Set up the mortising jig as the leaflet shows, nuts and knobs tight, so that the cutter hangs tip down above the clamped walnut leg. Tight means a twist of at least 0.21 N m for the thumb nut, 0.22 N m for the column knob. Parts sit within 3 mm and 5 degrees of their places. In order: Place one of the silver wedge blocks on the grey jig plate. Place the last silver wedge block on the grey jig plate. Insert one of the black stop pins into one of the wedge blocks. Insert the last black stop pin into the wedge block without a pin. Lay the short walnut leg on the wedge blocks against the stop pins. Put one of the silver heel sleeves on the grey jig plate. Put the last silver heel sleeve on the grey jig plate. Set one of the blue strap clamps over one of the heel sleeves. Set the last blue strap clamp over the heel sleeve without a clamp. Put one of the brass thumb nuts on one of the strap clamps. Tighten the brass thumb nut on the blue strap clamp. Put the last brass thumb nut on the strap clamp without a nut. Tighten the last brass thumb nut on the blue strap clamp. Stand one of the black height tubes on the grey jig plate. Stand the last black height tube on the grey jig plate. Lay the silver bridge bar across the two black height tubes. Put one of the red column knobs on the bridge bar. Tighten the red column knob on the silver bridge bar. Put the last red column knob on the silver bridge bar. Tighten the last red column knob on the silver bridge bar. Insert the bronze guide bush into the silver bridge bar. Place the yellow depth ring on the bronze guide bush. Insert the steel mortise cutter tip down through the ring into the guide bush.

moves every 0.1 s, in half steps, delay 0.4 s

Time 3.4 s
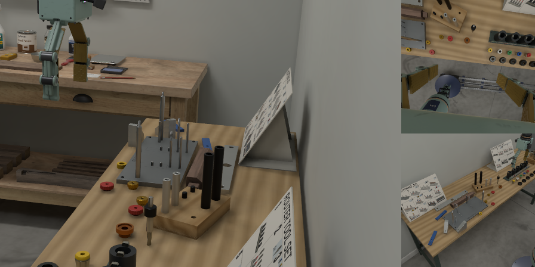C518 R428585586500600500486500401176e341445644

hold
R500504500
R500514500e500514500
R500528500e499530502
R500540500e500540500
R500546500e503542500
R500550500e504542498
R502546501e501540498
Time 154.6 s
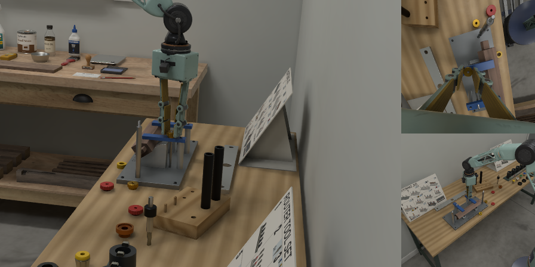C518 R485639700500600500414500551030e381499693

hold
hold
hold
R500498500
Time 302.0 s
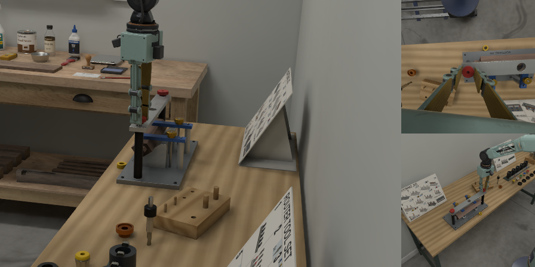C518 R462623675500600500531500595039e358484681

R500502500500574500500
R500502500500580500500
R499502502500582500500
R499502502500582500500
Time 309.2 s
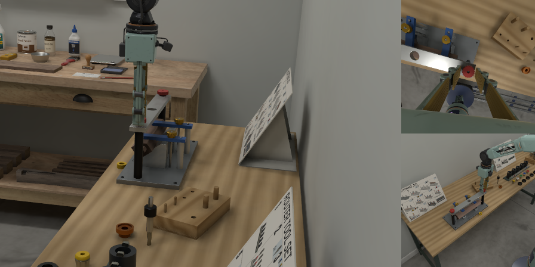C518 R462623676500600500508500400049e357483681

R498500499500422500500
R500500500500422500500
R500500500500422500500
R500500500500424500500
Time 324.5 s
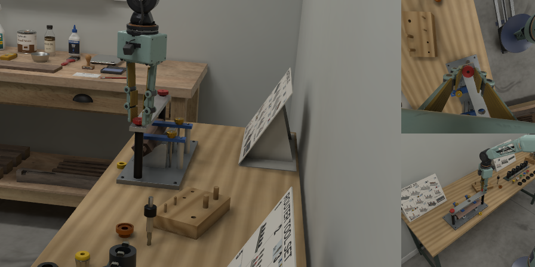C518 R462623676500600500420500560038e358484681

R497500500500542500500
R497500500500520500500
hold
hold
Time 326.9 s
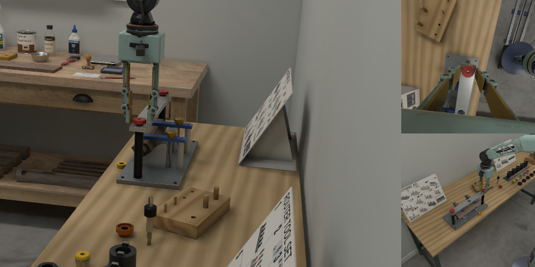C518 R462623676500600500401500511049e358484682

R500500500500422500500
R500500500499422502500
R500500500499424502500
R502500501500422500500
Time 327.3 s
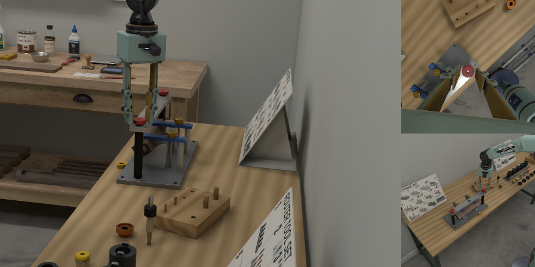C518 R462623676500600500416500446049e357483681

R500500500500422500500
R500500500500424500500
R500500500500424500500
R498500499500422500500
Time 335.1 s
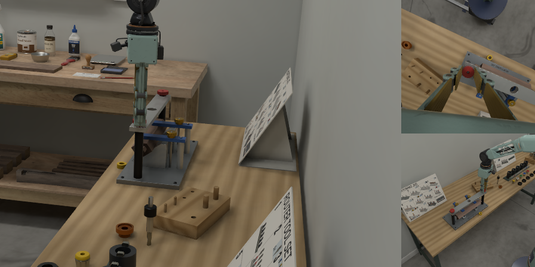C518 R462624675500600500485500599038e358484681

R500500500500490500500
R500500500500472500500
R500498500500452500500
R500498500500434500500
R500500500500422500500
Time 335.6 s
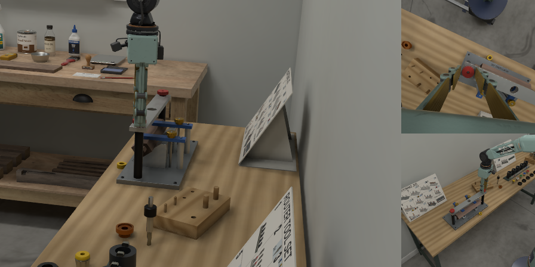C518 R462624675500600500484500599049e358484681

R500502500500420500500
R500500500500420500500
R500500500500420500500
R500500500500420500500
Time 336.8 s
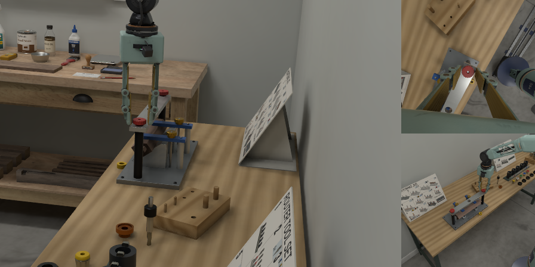C518 R462624675500600500403500474049e357483681

R500500500500420500500
R500500500500420500500
R500500500500422500500
R500500500500422500500
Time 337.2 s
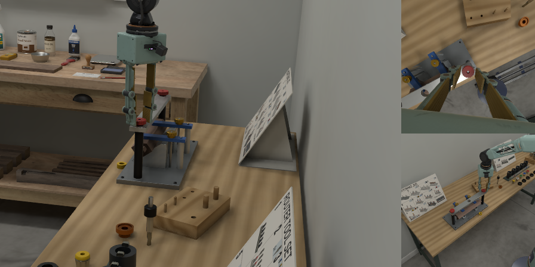C518 R462624676500600500431500428049e358484682

R500500500500426500500
R500500500500440500500
R500500500500460500460
R500500500500482500460
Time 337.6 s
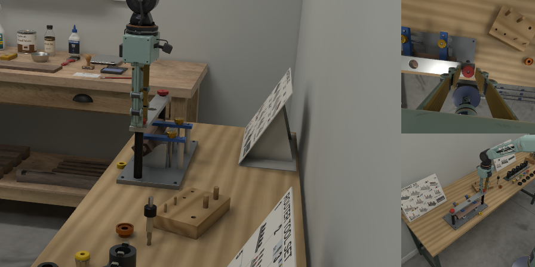C518 R462624676500600500486500401049e358484681

R500500500500496500460
R499500502500500500490
R499500502500508500490
R499500502500526500490
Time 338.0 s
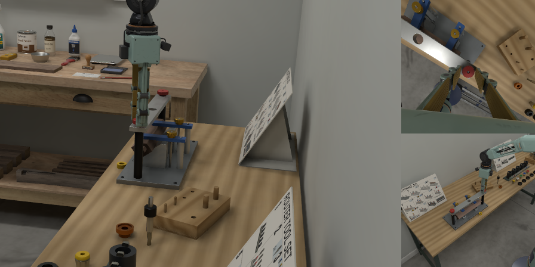C518 R462624676500600500531500405048e358484681

R500500500500546500500
R500500500500564500500
R499500502500576500500
R499500502500580500500
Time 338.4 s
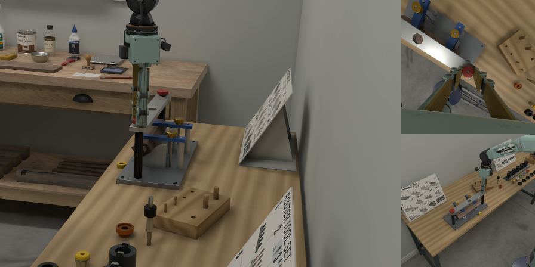C518 R462624675500600500529500404039e358484681

R500500500500578500500
R500500500500578500500
R500500500500578500500
R500500500502578501500
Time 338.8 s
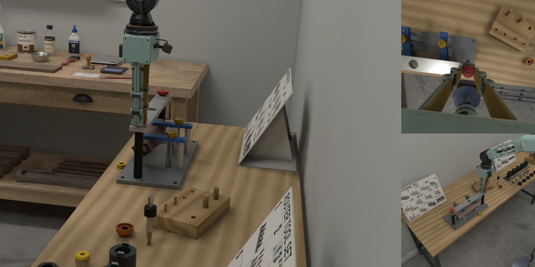C518 R462624675500600500486500401039e357483681

R500500500502578501500
R500500500500578500500
R499500502498578499500
R499500502500578500500
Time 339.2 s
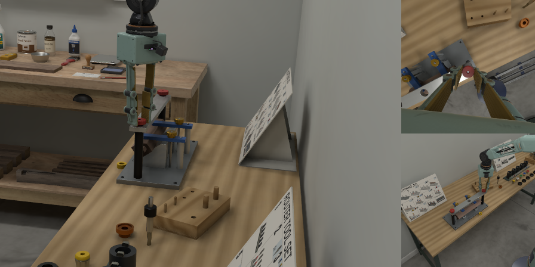C518 R462624676500600499432500427039e358484682

R500500500503578500500
R500500500501572498500
R500500500500560500500
R499500502500544500500
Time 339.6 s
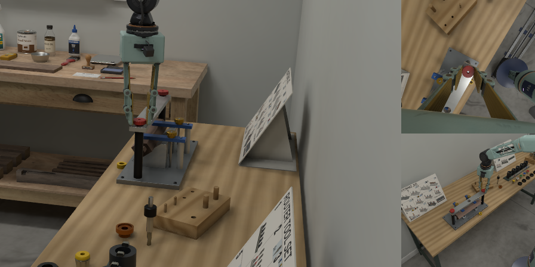C518 R462624676500600499401500487039e358484682

R499500502500522500500
hold
hold
R498500499500528500500
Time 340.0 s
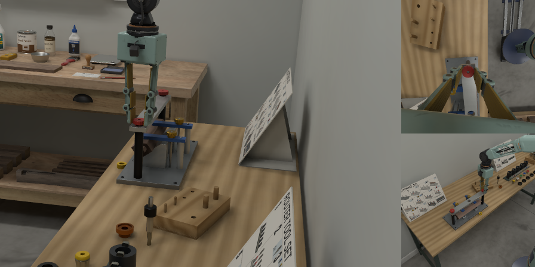C518 R462624676500600500407500536039e358484681

R498500499500550500500
R499500502500538500500
R499500502
hold
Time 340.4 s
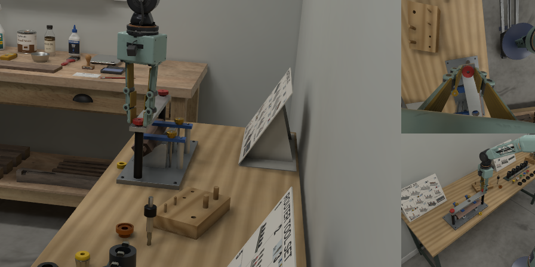C518 R462624676500600499410500544039e358484682

hold
R499500502501528498500
R499500502501550498500
R499500502502536501500
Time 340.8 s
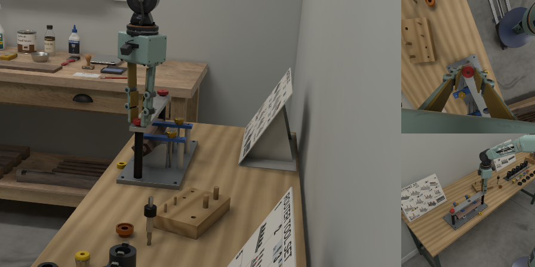C518 R462624675500600499422500563039e358484682

hold
R497500500
R497500500500502500500
hold
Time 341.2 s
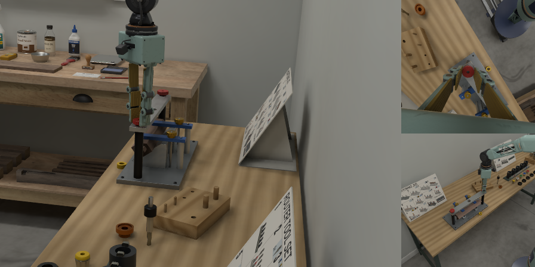C518 R462624676501600500437501578038e357483682

hold
R497500500500530500500
R497500500500552500500
R497500500500538500500
hold
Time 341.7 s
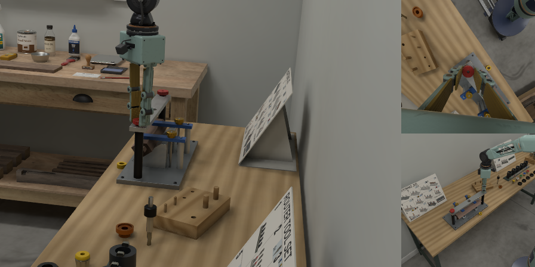C518 R462624676500600500439500579038e358484681

hold
R499500502502504501514
R499500502502504501512
R499500502500502500500
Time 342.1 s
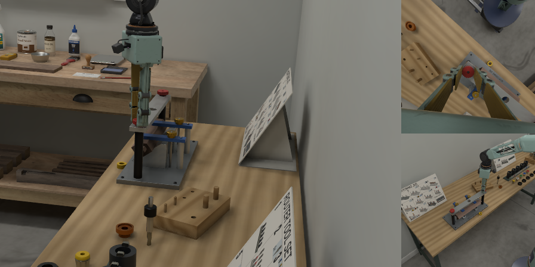C518 R462624675501600500459501591039e357483681

hold
hold
R501500498
R501498498
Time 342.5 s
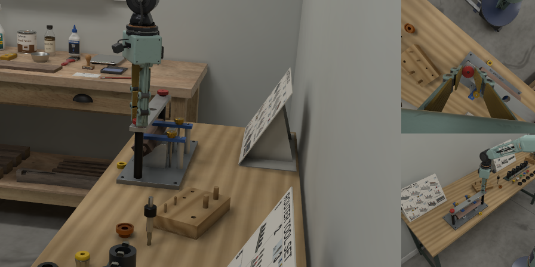C518 R462624675500600500461500592039e358484681

R500488500
R500474500
R500454494500498500500
R500444487500494500500
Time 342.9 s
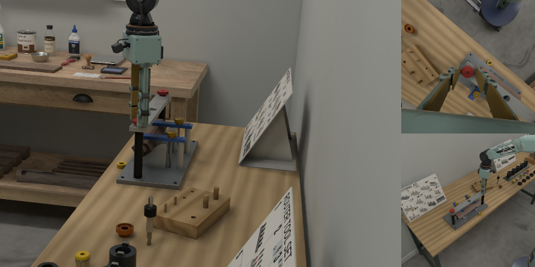C518 R462624676500600500462500592051e358484682

R499454470500484500500
R500474450500476503511
R501506425500466503500
R503532406499456502500
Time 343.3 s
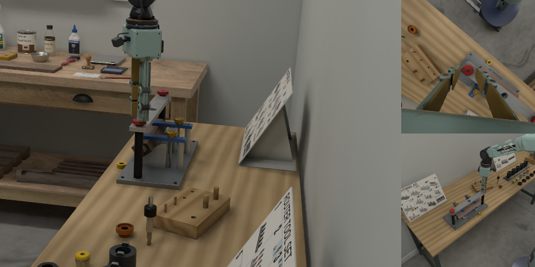C518 R462618675501600500461500592051e355482681

R502546395500450500500
R501550393500448500500
R499550389497448500500
R502550389496450499500
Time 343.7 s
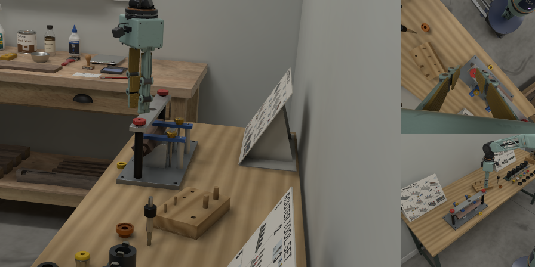C518 R462612664500600500445500584057e354482677

R502550389496450499500
R499550389497448497500
R501550391497448497500
R499550389494448498500
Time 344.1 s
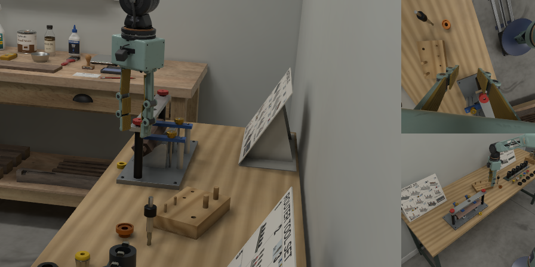C518 R462623641499600502417498556062e360486666

R503550390494448498500
R501550393496450499500
R501554409496458499500
R501556430496468499500
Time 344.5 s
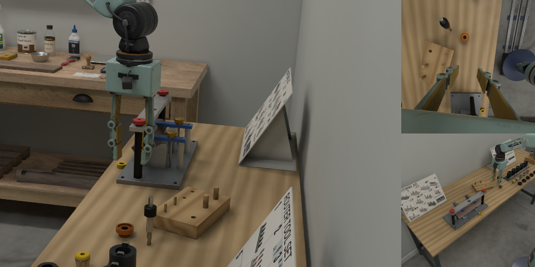C518 R462633617499600502402499519062e366492653

R501558459494480498500
R500558482494492498500
R500542497
R500528500
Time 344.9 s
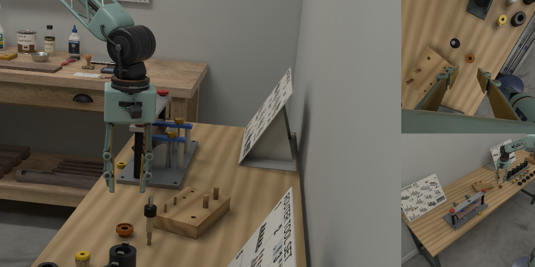C518 R463645594499600502402500482062e373500639

hold
R500502500
hold
hold
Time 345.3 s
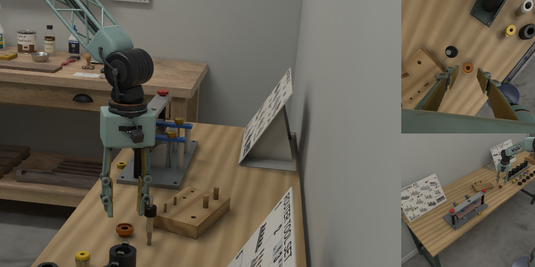C518 R463656588500600501404500473062e377505635

R500510500
R500520500
R502532501
R500534500
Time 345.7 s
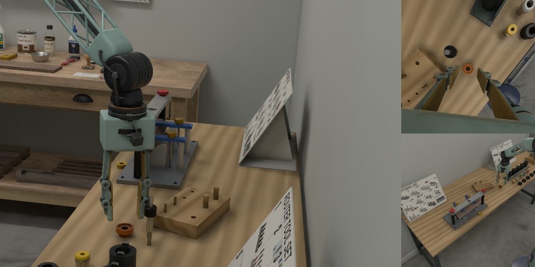C518 R463658588500600500404500473062e377506635

R500528500
R500518500
R500508500
hold
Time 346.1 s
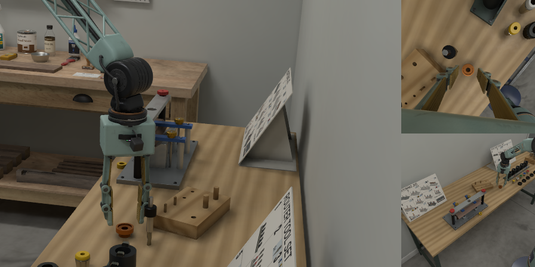C518 R463662588500600500404500473062e379507634

hold
R500500500500500500460
R500500500500500500460
R500500500500500500460
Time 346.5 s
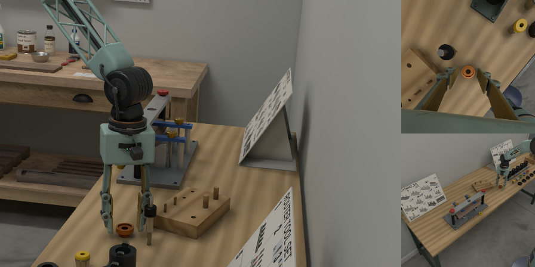C518 R463666588500600500404500473062e381509633

R500500500500500500460
R500500500500500500490
R500500500500500500490
R500500500500500500490
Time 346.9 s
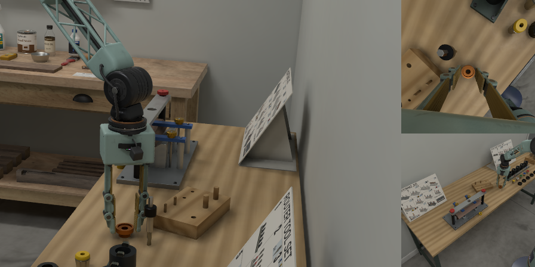C518 R463666588500600500404500473043e381509633

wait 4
R500488500
R500470500
R500442500
R500418500
R499392502
R501380508
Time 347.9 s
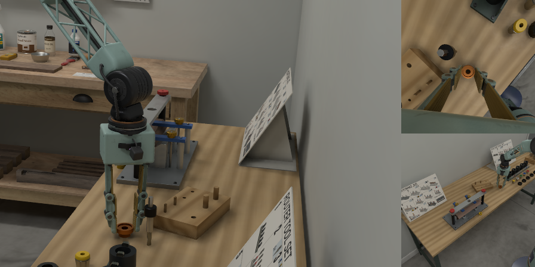C518 R463665588500600500404500473043e380509633

R501378527
R503388549
R504410579
R505434603
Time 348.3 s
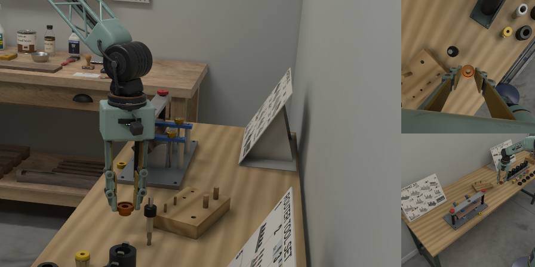C518 R463648588501600499404501473043e373502637

R507456619
R506470626503500503500
R505480627
R505480627504500501500
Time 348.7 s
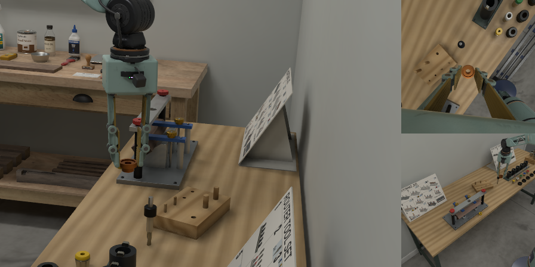C518 R463626596501600499404501473043e364493647

R505480627
R505480627504502501500
R505480627
R505480627
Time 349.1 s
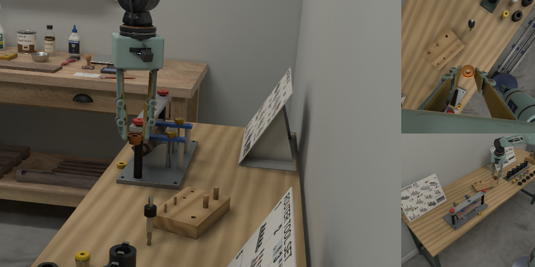C518 R464617625500600498404500473043e360487661

R505480627
R507480629
R507480629
R505480627
